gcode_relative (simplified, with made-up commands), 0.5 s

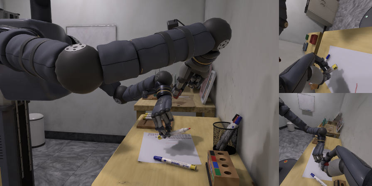R 536 -163 243, -43 19 -88, 25 96 9, 1, tips 16 38 124, 22 49 123, 7 60 126, -10 43 56, -22 42 51. L 516 -34 68, 39 -19 -90, 49 87 3, 11, tips 15 -34 125, 24 -59 126, 6 -59 126, -10 -42 56, -22 -42 51. Base. Camera 473 -866 354, -7 98 -16, 100 7 0

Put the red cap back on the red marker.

T1 G91 G1 X0.0 Y0.0 Z0.0 A0.0 B0.0 C0.0 S0.0
T2 G91 G1 X-1.6 Y0.1 Z1.2 A-0.8 B-1.6 C0.2 S0.0
